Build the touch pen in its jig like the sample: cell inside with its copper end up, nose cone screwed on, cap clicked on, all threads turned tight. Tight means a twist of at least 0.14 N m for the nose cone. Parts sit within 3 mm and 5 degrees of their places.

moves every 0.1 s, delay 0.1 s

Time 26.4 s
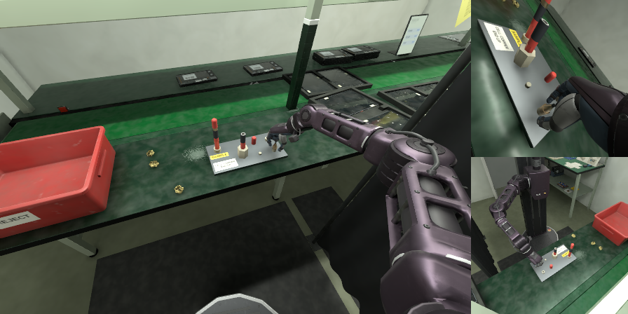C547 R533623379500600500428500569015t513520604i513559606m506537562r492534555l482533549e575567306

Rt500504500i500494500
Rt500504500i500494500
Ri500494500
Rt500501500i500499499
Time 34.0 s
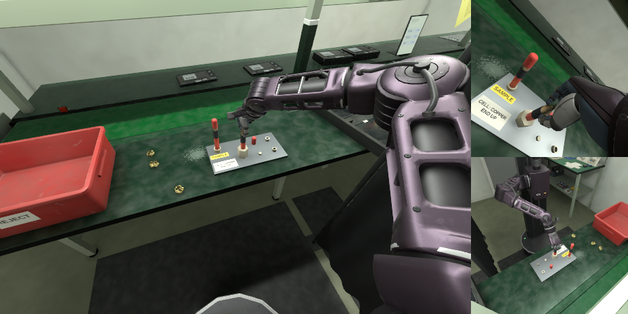C547 R502600373501600500448500585012t512522604i513557606m505536559r492534552l482533547e561538312

R499501503500457501500m500500502r500499504l500499503
R499501503500455500500t500504501i500494500m500501504r500500503e511541501
R499502502500452499500e498546506
R501503501500450499500t500504500
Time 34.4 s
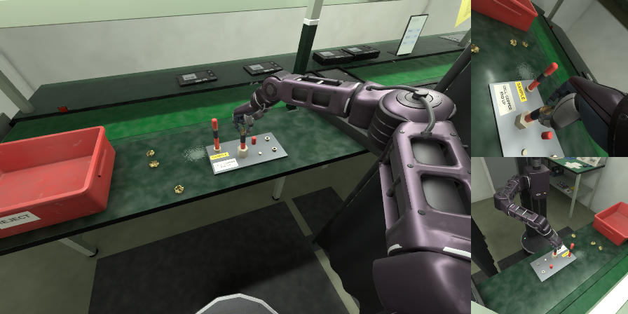C547 R502600373501600500407501537008t512524605i513553606m505537562r492534555l482532550e562553314

R499502500500455500500t501504499i501494499m499500500
R498502500500466501500t500503499i500499499m500499500
R498502501500492500500i500498499
R499501502501517499500
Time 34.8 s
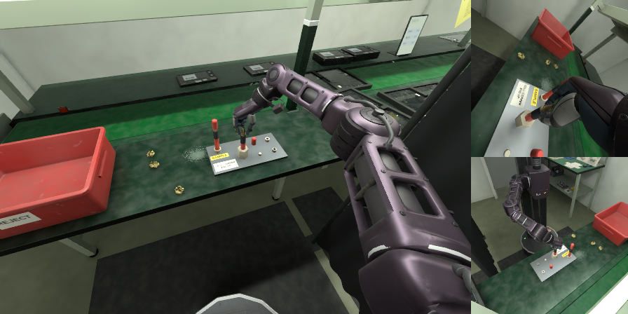C547 R502600372500600500400500503007t513524605i513552605m505536562r492534555l482532550e553558317

R500501502501537499500i500498499
R500502502500547500500t500507498i501494498m500500499r500500499
R499502501500550501500t501511497i502489497m500500497r500500498l501501498
R498501501500549501500t502513496i502488496r500500497e518477491
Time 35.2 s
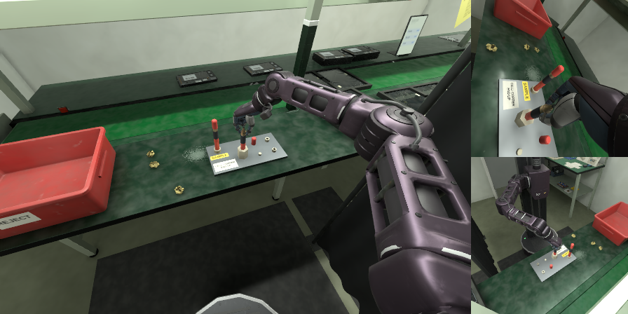C547 R502600373501600500419501558006t512526604i513552605m505536561r492534554l482533549e564554313

R498501501500549501500m500500497e508482495
R498502501500553500500m500500497r500500498l500500498
R498501501500558500500t503511497r500500498
R498501502500561500500t504511497m500500497r500500498l500500498e473484508
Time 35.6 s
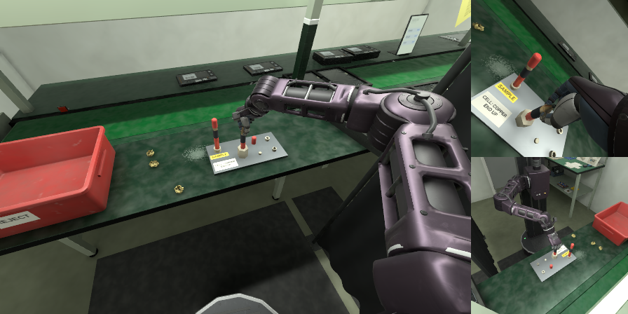C547 R502599373501600500479501598005t511526604i513551605m505536558r492534552l482533547e561547314

R497502502501562500500e458470508
R498502501500563500500m500500497r500500498l500501498e443461506
R499502501500562499500e436464500
R499501502500554499500e442478498
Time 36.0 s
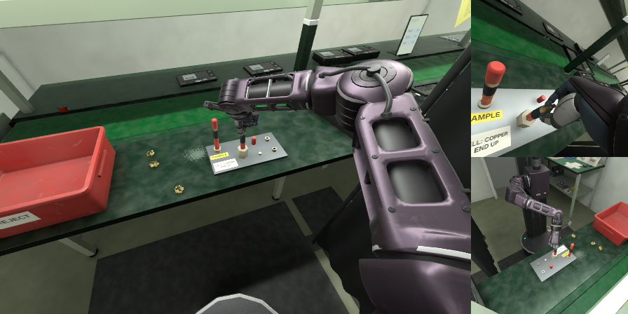C547 R502600373500600500561500580005t512526604i513551605m506537555r492534549l482534545e538536316

R498501502500538499500t502510497i501491497m500501499r500501499l500500499e457487496
R498501501500512500500t501504499i500497499m500501500r500501500e485485495
R498501501500486500500t500499500i500501500m500500501r500500501l500500501
R499501501499462500500t500497500i500503500l500500501
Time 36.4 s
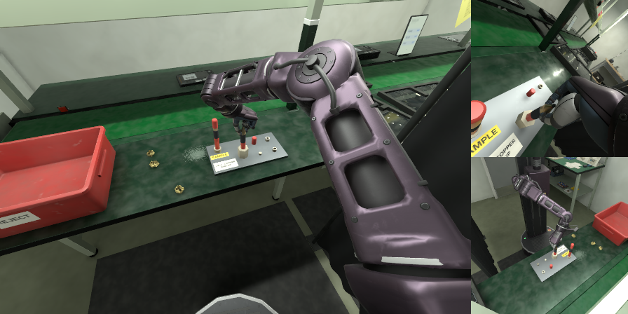C547 R502600373500600501572499570007t512525604i513553605m506537555r492534549l482534544e528531315

R499502501499446500500t500496500e563496496
R498501501499440500500e573510495
R499501501500438500500t500499500i500501500
R499500502500442500500i500501500m500500501r500500501l500500501
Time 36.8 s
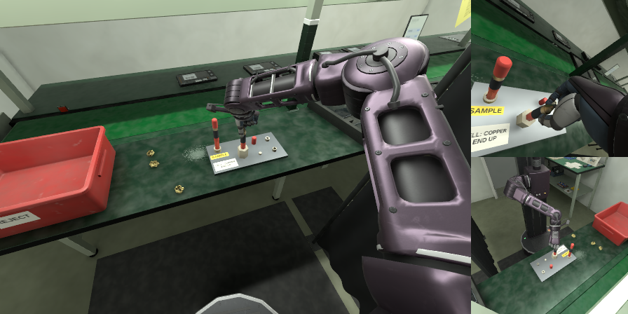C547 R502600373501600500507500600011t512522604i513555605m506537555r492534550l482534545e551533314

R499501501500448500500m500499503r500500502l501499502
R499501502500452500500i500502500m500498503l500499503
R499502502500455500500m500499503r500500502l500499503
R500501502500458501500l500500503e518520497
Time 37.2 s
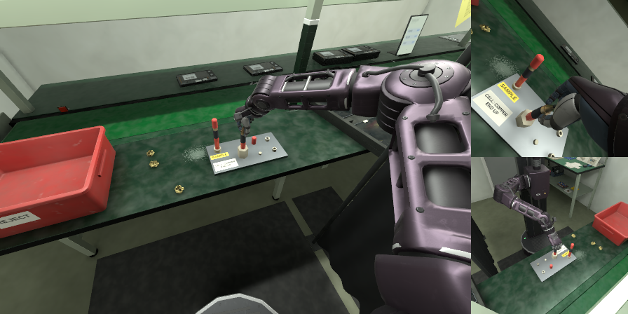C547 R502599373501600500436500577011t512522604i513557605m506535558r492534552l482533548e562540312

R500502502500457500500t501499500m500501504r500500502
R499502502500454500500m500500502
R499502501500451500500m500500502r500500502
R498502501500455500500m500501501
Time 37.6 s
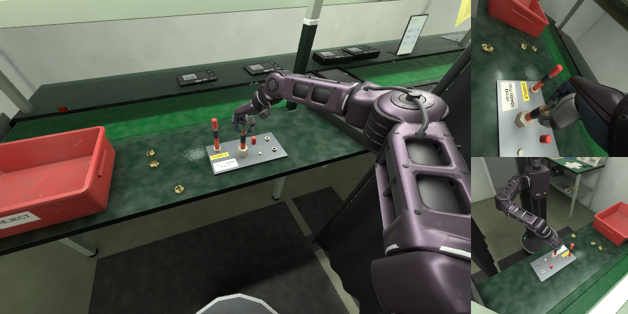C547 R502599373501600500405500531012t513521604i513557605m506535561r492534554l482533550e559551314

R498502501500463500500
R498502501500476500500
hold
R500501501
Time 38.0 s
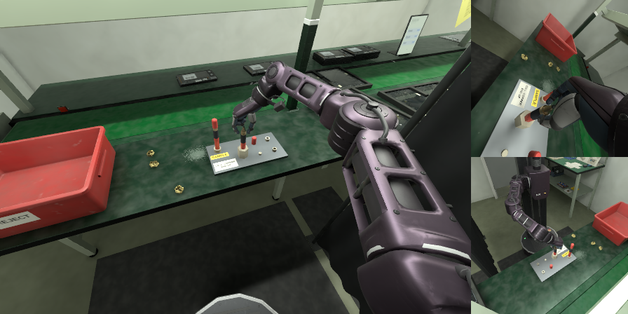C547 R502599373500600500400500495013t513521604i513557605m506536562r492534555l482533550e550555317

hold
hold
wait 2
R499502503
hold
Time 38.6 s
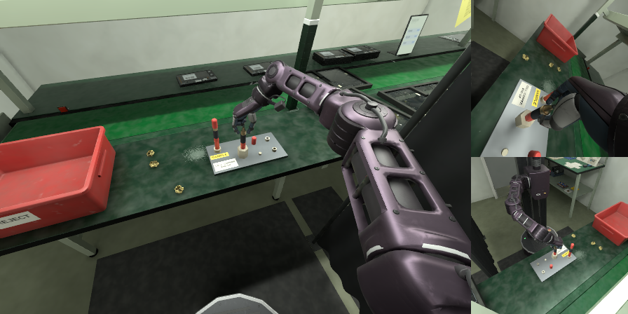C547 R502599373500600500400500495013t513521604i513557605m506536562r492534555l482533550e550555317

hold
hold
Rt500504500i500496500
R499502501500502500500
R499502501500512500500t500504500i500496500
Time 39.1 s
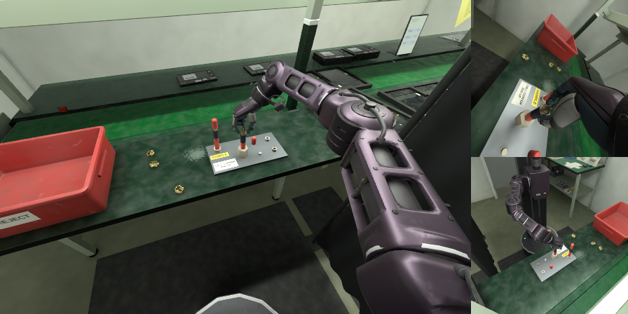C547 R502600373500600500400500496009t513524604i513555605m506536562r492534555l482533550e550555317

R499502502500525499500t500501500i500499500e533487490
R499501502500537499500t500505499i500495499
R499501501500545500500t500509497i501491497m500500497r500500498l500500498
R499501501500547501500t501511497i502490497e524467487
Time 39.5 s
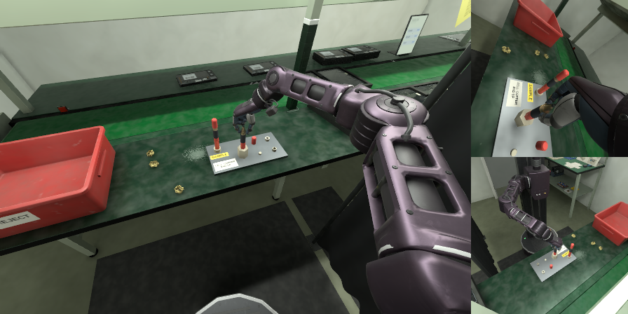C547 R502600373502600500409501542006t512526604i513552605m506536561r492534555l482533549e561549314

R498501501500545501500t502511497i502490497r500500497l501500498
R498501500500543501500m500500497l501501498e501466493
R498501500500544501500r500500498e500483496
R498501501500547500500m500500497r500500498l500500498e498501501
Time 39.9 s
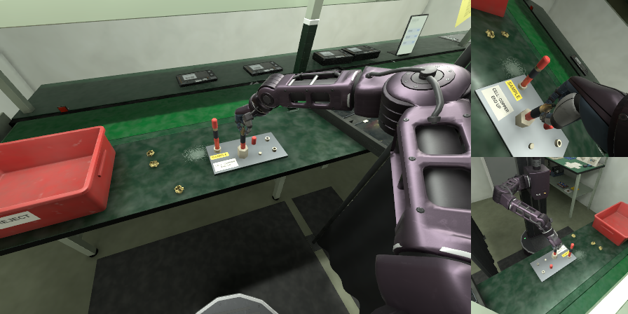C547 R502600373501600500457500590005t511527604i514552605m506537557r492534551l483534546e561537312

R497501502500551500500
R498501502501557500500t504510497m500500497r500500498l500500498
R498501502501560500500e462490508
R498502502500563500500e447482506
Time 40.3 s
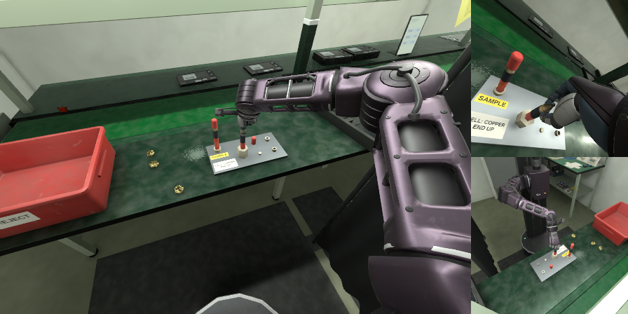C547 R502600373500600500534500594005t512527604i514552605m506537554r492534549l482534544e550538315

R498502502500562499500m500501499r499501498l500501498e439482502
R498501501500552499500e449491500
R498501501500537500500t503508498i500493498r500500499l500500499e462492497
R498501501499510500500t501503499i500498499r500500501l500499501
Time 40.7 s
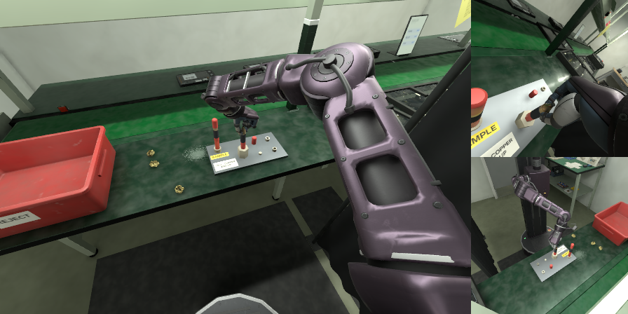C547 R503600373500600501581499559006t512526604i514552605m506538553r492534548l482535543e528533316

R497501501499483500500t500499500i500501500m500499501
R498501501499460500500t500497500i501503500r500500501
R498502501499446500500e563497496
R498501501499439500500e573511495
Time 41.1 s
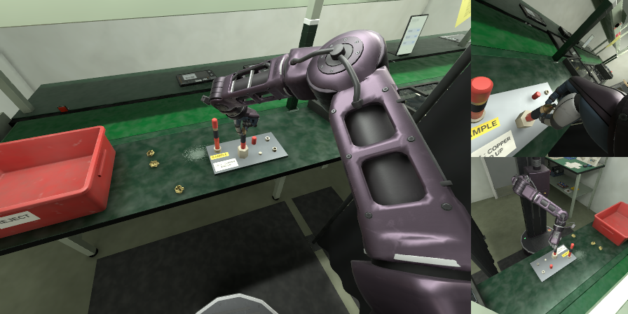C547 R502600373500600500537500593009t512524604i514555605m506537554r492534549l482534544e539530315

R499501501500439500500t500499500m500500502r500500502l500500501
R499501501500443500500t500499500i499501500m500500505r500500503l501499502
R499501501500449500500t501498500l500499504
R499502502500452500500i499501500m499500505
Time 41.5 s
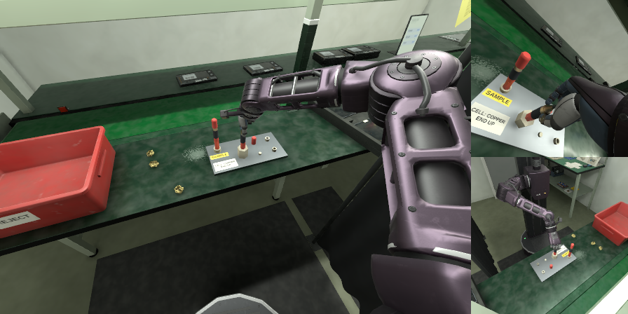C547 R502599373501600500460500592011t512522604i513556605m506536559r492534552l482533547e559536312

R500502502500455500500m499500502r500500502l500500503
R499502502499457500500m500500502e518530498
R499502502499456500500t500504500i500496500m500500502r500500503l501500502e510541501
R500502502499451500500e496545506
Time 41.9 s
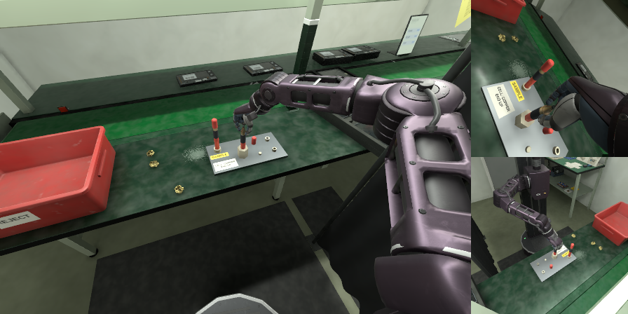C547 R502599373501600500419501558011t513522604i513556605m505536561r492534554l482533549e563548313

R500503501500450500500l500500501
R499502501500456501500t500499500i499500500
R498502501500469500500t500503499i500496499l500500499
R498502501500494500500t500508498i501492498m500500498r500500498l500500498
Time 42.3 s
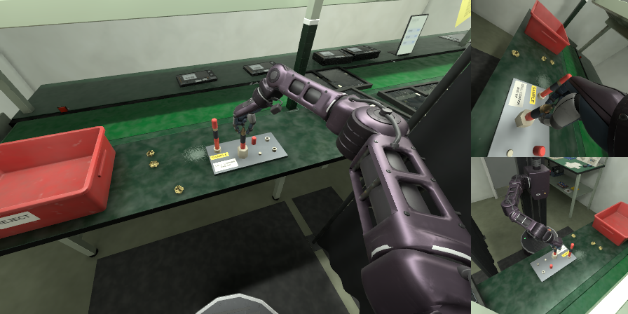C547 R502600373500600500400500503008t513524604i513553605m505536562r492534555l482533550e552558317

R499502502501519499500t501511497i502489496m500500497l501500498
R501501502501538499500i502491497r500500497l501500498
R500501501501548500500t501511497i501491497m500500497l501500498
R498501501500550501500r500500498
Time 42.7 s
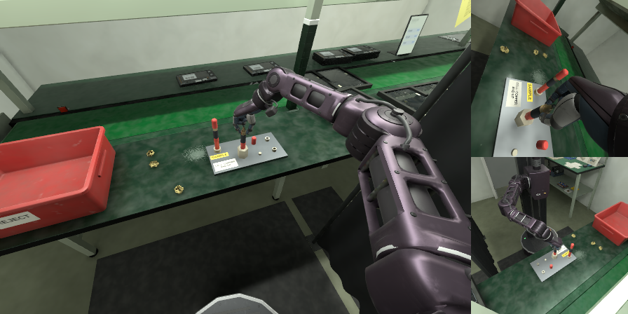C547 R502600373501600500410501544006t512526604i514551604m505536559r492534552l483533547e562555314

R498501501500550501500t502511497m500500497r500500498l500500498e516475492
R498502501500549501500t503510497r500500498l500500498e505482497
R498502501500553500500
R498501502500558500500m500500497r500500498l500501498
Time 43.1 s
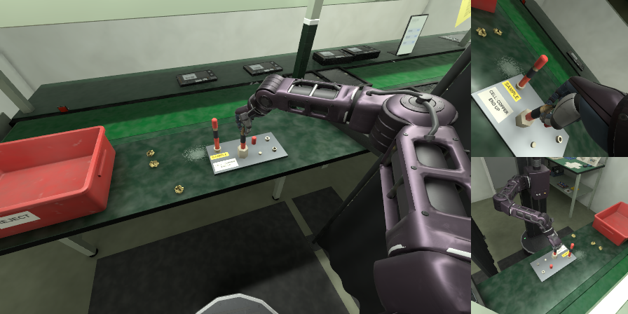C547 R502600373501600500460501592005t511526604i513552605m505536556r492534550l482533545e563548313

R498501502500562500500e471481508
R498502501500562500500e456468508
R498502501500563500500m500501499r499501499l500501499e443461505
R499502502500562499500e434466501
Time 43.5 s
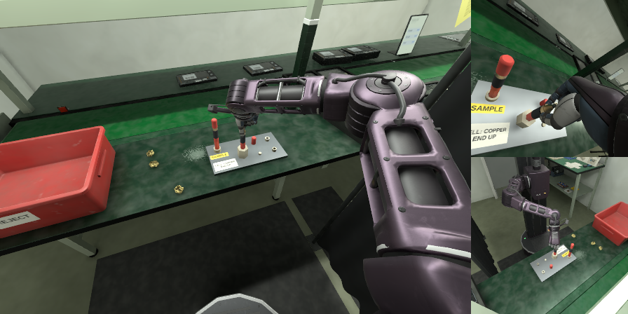C547 R502600373499600500553500585005t512526604i513552605m505537553r492534548l482534544e545538316

R499501502500552499500e444479498
R499501502500537499500t503507498i501493498e459488496
R498501501500509500500t501503499i500498499
R498500501500483500500t500499500i500501500e514481495
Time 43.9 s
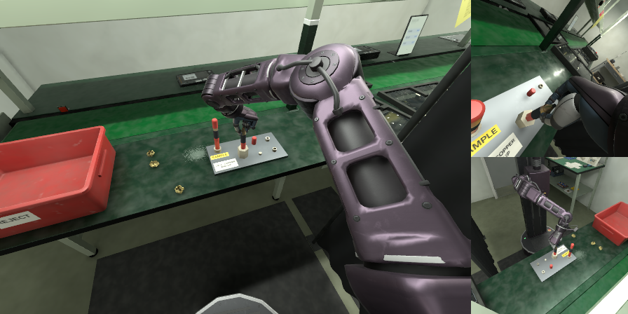C547 R502600373500600500582500558006t512526604i513552605m505537553r491535548l482535543e527533315

R499501501499459500500t500498500i500502500
R499502501499445500500e562497497
R498501501500439500500e575514496
R499501502500439500500
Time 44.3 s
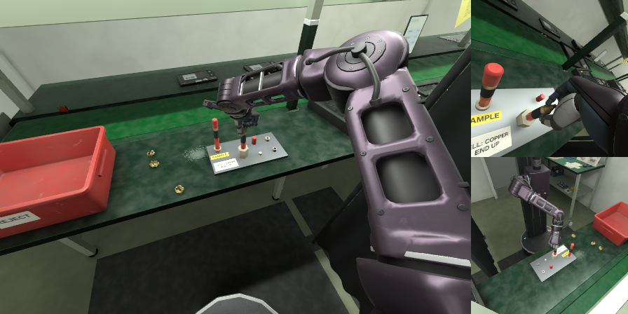C547 R502600373500600500526500597009t512524604i513554605m505537553r491535548l482535543e546532315

R499500501500444500500i500501500m500499502r500500502l500500501
R498500501500449500500t500499500m500499504r500499502l500499502
R499501501500452501500m500499505r500499504l500499503
R500502503500455501500t501498501i500501501m500500502r500500504
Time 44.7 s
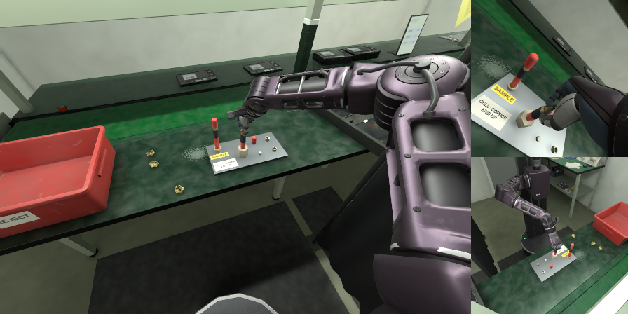C547 R502599373501600500447500585010t512523604i513555605m505536557r491533551l482534546e561538312

R500502503500457501500i500501501m500500502r500500503l500500503e515518498
R500502502500457500500m500500502r500501503
R499501501500454499500i500501500r500500502
R499502501500451500500m500500502r500500502l500500501
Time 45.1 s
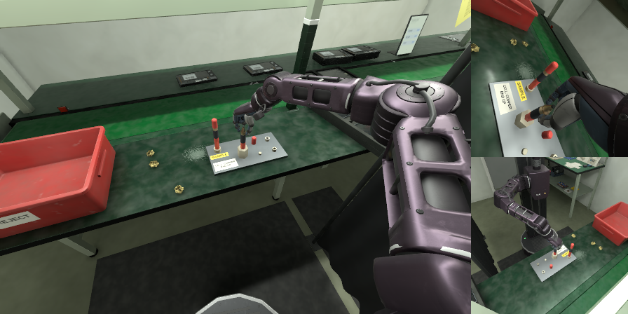C547 R502599373501600500411501545012t512522604i513557606m506536559r491534554l482534548e561548314

R498502501500456501500m500500502
R498502501500464500500
R499502501500478500500m500500502l501500501
R499502501
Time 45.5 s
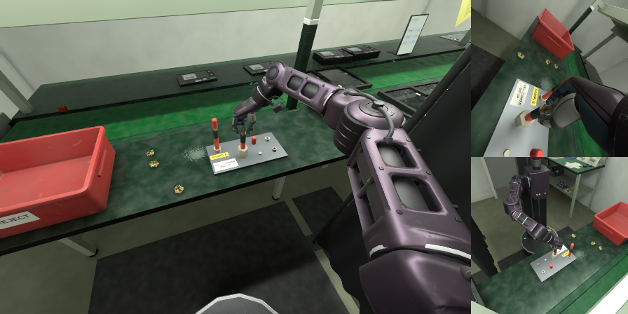C547 R502599373500600500400500497012t512522604i513558606m506536561r491534555l482534549e550555317

Rm500501501
Rl500499501
hold
R499502502500500499500t500502500i500498500
R500502502t501506499i501493499r500500499l500500499
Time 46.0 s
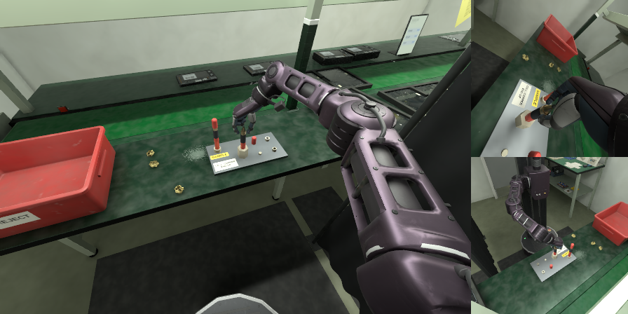C547 R502600373500600500400500495012t512522604i513557606m506537562r491534555l482533550e549555317

R500501502500506499500t500501500i500498500r501500500l501500500
R500501502500517499500t500505499i500495499r500500499l501500500e527492493
R499501502501530500500t501509498i501492498m500500497r500500498l500501498
R499502502501541500500t501512497i501489497l500500498e538478487
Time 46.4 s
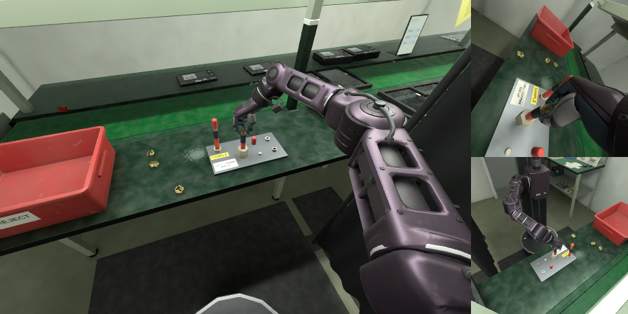C547 R502600373501600500402501518006t513526604i513553605m506537561r492534554l482533549e556553316

R498502501500547501500i501490497r500500497
R498501501500547501500t501511497i501489497m500500497l501500498
R498501501500544501500t502511497r500500498
R498502501500543501500m500500497r500500498l501501498e500472494
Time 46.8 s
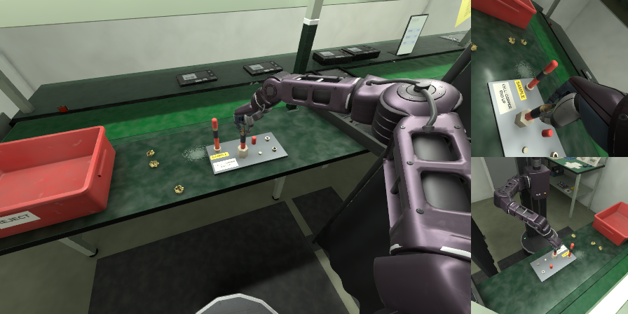C547 R502600373501600500437501577005t512526604i513551605m506537557r492534551l483533547e562541312

R498502501500545500500m500500497r500500498l500500498e499490498
R499502502500548500500e495501502
R499502503500553500500t503510497i502491497m500500498r500500498l500500498
R498502502501558500500t503509497i501492497m500501498e470493507
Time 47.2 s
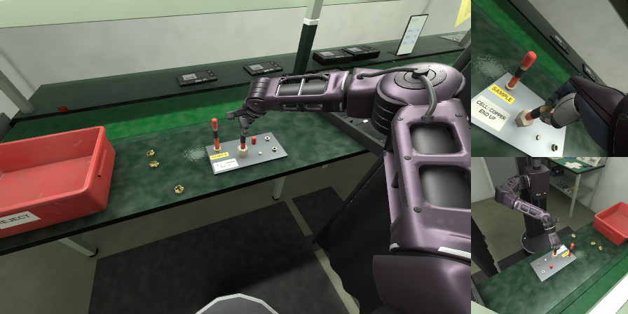C547 R502600373501600500500500600005t512526604i513551605m506537554r492534549l482533544e556538314

R498502501501561500500r500501498e455485507
R498502502500563500500t503511497l500501499e443481504
R499501502500558500500i502490497e445488502
R498501502500547499500r499501499e454494499
